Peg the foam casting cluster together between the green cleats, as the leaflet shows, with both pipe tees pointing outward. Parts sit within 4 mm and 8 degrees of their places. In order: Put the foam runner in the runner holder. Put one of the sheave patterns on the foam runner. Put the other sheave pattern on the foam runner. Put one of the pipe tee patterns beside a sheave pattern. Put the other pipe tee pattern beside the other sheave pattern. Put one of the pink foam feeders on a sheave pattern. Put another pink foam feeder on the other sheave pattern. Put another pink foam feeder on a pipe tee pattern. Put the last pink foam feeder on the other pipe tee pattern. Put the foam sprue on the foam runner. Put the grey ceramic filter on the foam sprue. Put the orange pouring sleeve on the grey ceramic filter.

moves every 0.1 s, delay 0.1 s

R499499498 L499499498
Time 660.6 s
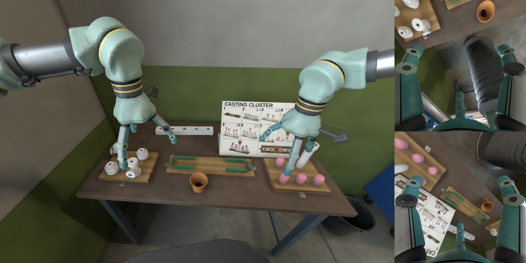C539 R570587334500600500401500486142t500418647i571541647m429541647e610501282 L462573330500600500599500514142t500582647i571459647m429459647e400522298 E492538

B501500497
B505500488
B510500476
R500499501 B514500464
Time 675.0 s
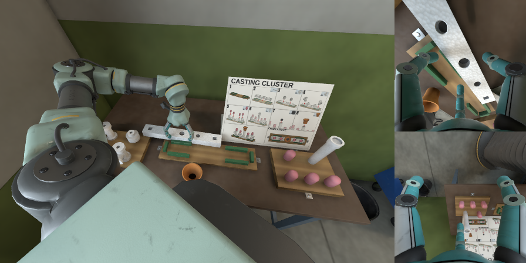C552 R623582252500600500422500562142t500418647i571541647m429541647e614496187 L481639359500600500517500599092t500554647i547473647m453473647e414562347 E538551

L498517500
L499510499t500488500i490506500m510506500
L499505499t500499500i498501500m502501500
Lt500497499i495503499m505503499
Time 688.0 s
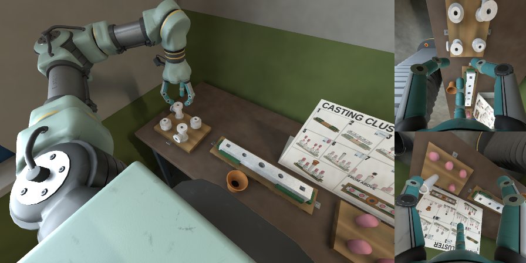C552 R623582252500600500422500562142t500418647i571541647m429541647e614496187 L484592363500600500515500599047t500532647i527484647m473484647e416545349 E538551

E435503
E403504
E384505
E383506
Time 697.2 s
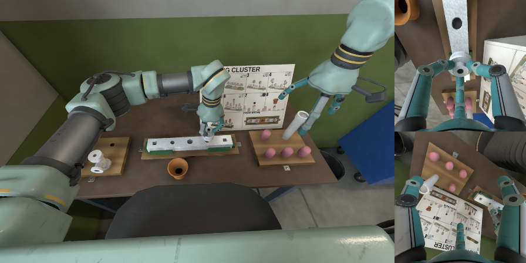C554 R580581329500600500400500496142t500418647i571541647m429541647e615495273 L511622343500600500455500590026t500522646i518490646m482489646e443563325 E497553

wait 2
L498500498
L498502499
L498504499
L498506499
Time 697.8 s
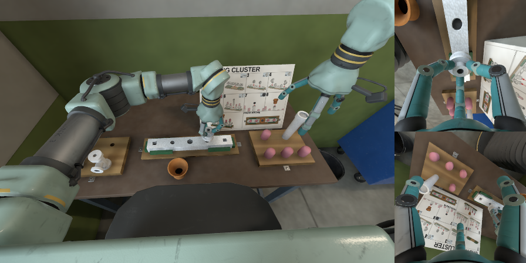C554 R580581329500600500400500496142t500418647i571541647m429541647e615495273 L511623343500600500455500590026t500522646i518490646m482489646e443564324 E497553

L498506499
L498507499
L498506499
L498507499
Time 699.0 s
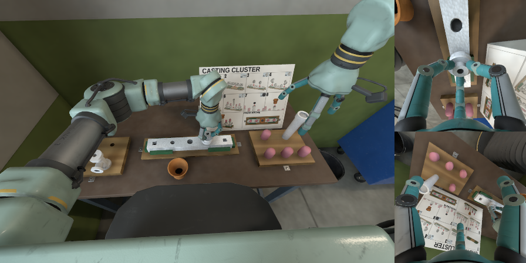C554 R580581329500600500400500496142t500418647i571541647m429541647e615495273 L510629343500600500455500590026t500522646i518490646m482489646e442568324 E497553

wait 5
L499498499
Lt500499500i499500500m501501500
L499497499t500501500i501500500m499500500
Lt500502500i502499500m498499500
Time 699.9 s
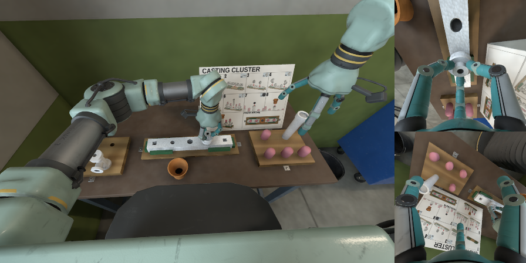C554 R580581329500600500400500496142t500418647i571541647m429541647e615495273 L510629344500600500455500590027t500522646i518489646m481489646e442568324 E497553

L499497498t500503500i503498500m497498500
Lt500504500i504498500m496498500
Lt500507500i507496500m493496500
Lt500507500i507496500
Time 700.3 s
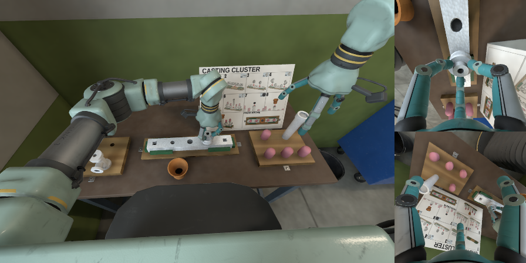C554 R580581329500600500400500496142t500418647i571541647m429541647e615495273 L510629343500600500455500590037t500527646i522487646m477487646e442568324 E497553

L499498499
hold
hold
hold
L499493499
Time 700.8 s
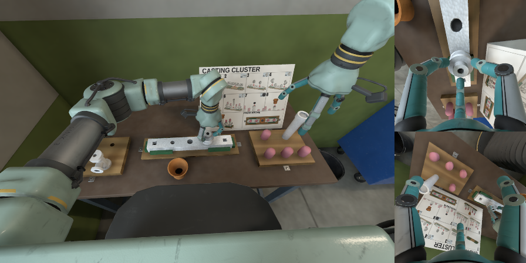C554 R580581329500600500400500496142t500418647i571541647m429541647e615495273 L510629343500600500455500590047t500532646i528484646m473484646e442567324 E497553

L497487498
L489480497
L478478494
L461480491500498500500
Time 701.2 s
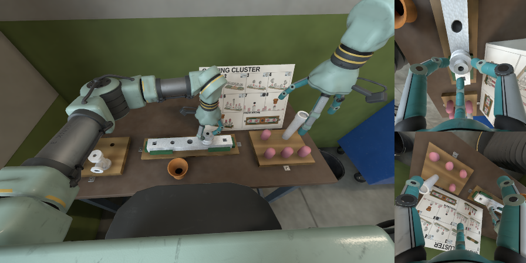C554 R580581329500600500400500496142t500418647i571541647m429541647e615495273 L508624343500600500456500590047t500532646i528484646m473484646e440564324 E497553

L446483488500495500500
L435488486500494500500
L429491485499493500500
L427494484499493500500
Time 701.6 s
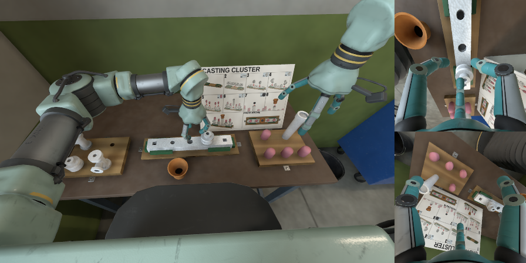C554 R580581329500600500400500496142t500418647i571541647m429541647e615495273 L490620340500600501451500587047t500532646i528484646m473484646e422562322 E497553

L427496484499493500500
L427497484500493501500
L427498483500494501500
L427498483500494501500
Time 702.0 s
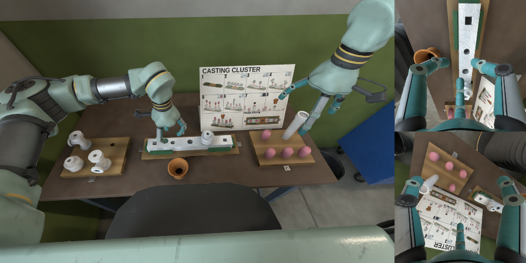C554 R580581329500600500400500496142t500418647i571541647m429541647e615495273 L468619336500600500444500583047t500532646i528484646m473484646e401561314 E497553

L427498483499494500500
L427497484499493500500
L427497484500493500500
L427497484500494501500
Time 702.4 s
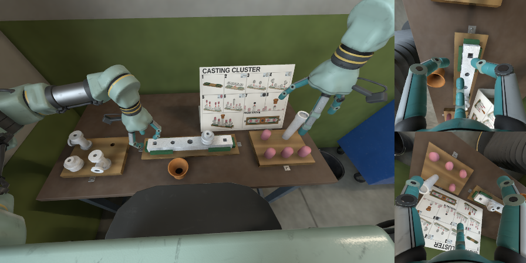C554 R580581329500600500400500496142t500418647i571541647m429541647e615495273 L445619331500600500439500579047t500532646i528484646m473484646e382560300 E497553

L427497484500494501500
L427497484500494501500
L427497484500493500500
L427498484500493500500
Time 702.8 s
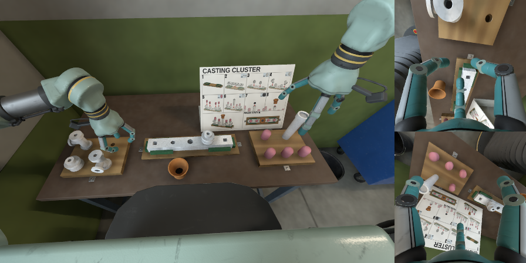C554 R580581329500600500400500496142t500418647i571541647m429541647e615495273 L423618327500600500434500575047t500532646i528484646m473484646e367558283 E497553

L428498484500493500500
L428498484500493501500
L428499484500493501500
L429502484500493501500
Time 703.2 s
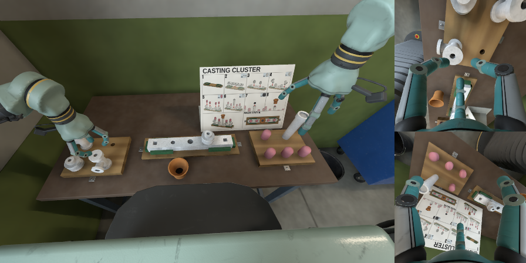C554 R580581329500600500400500496142t500418647i571541647m429541647e616495273 L400618323500600500428500569047t500532646i528484646m473484646e359556266 E497553

L431506484500493500500
L438513486500494500500
L447519488
L464520491
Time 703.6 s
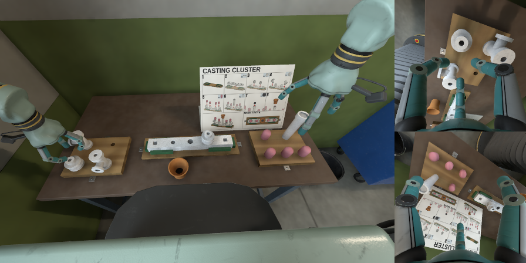C553 R580581329500600500400500496142t500418647i571541647m429541647e616495274 L380622319501600500424501565047t500532646i528484646m473484646e355555253 E497553

L479517494500499501500
L491512497
L497507498
hold
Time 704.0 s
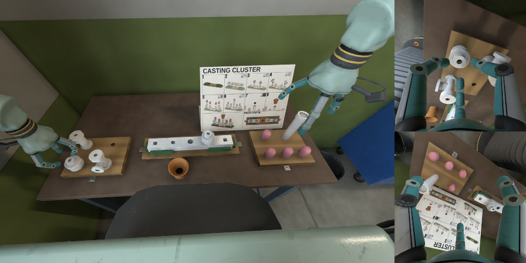C553 R580581329500600500400500496142t500418647i571541647m429541647e616495274 L375627318500600500423500564047t500532646i528484646m473484646e355556251 E497553

L501501499
hold
hold
hold
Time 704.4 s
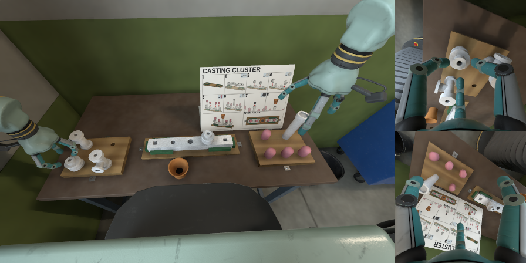C553 R580581329500600500400500496142t500418647i571541647m429541647e616495274 L375628318500600500423500564047t500532646i528484646m473484646e355556251 E497553

hold
hold
hold
L503498499
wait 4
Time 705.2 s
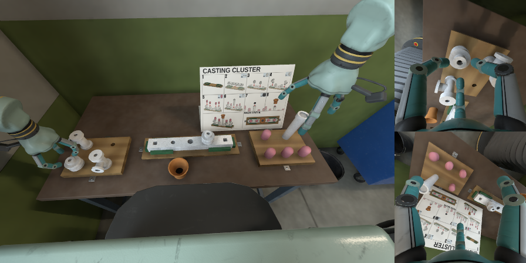C553 R580581329500600500400500496142t500418647i571541647m429541647e616495274 L375627318500600500423500564047t500532646i528484646m473484646e355556251 E497553

L501502499
L500506499
L500514498
L500519498t500497500i497502500m503502500
L501519498t500489500i490506500m510505500
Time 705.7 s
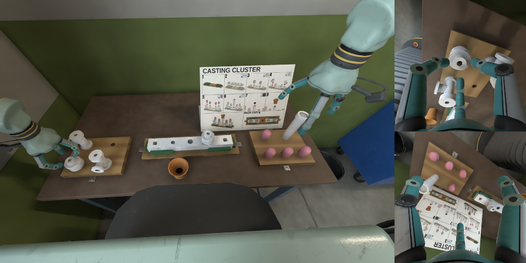C553 R580581329500600500400500496142t500418647i571541647m429541647e616495274 L375630318500600500423500564047t500532646i528484646m473484646e355557252 E497553

L501515498t500489500
L501509498t500497499i496502499m504502499
Lt500498500i498501500m502501500
Lt500498499i497502499m503502499
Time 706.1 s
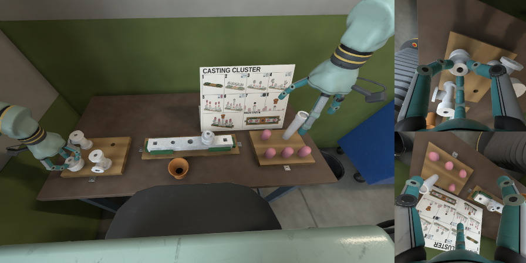C553 R580581329500600500400500496142t500418647i571541647m429541647e616495274 L375635318500600500423500564030t500523646i520488646m480488646e355558252 E497553

Lt500495499i494504498m506504498
hold
L500499499i495503498
Lt500496499m505503498
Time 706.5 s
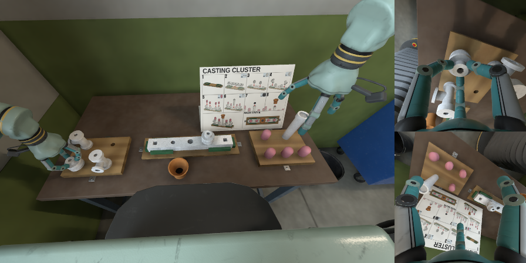C553 R580581329500600500400500496142t500418647i571541647m429541647e616495274 L375635318500600500423500564028t500522646i519489646m481489646e355558252 E497553

hold
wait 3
L500499499
hold
hold
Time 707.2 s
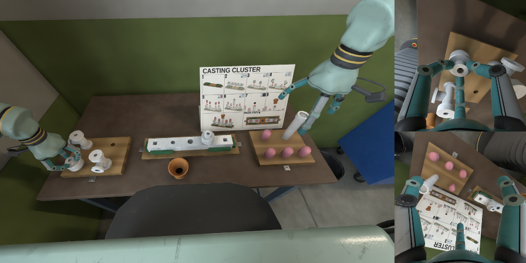C553 R580581329500600500400500496142t500418647i571541647m429541647e615495274 L375635318500600500423500564027t500522646i519489646m482489646e355558252 E497553

L500493499
L501485499
L503468501
L507455504
